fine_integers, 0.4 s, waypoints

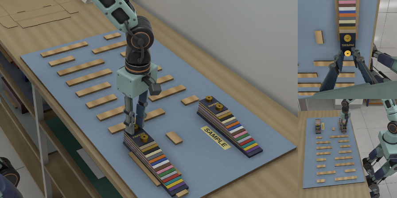R 395 -312 87, 0 0 -100, -96 -26 0, 28. Base. Camera -142 -1113 894, 47 65 -60, 83 -55 5
39512,-31228,8716,24978,-19049,33,2798,0,0,0

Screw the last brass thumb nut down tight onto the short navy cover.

39494,-31238,8716,27888,-14460,32,1499,-11,-8,0
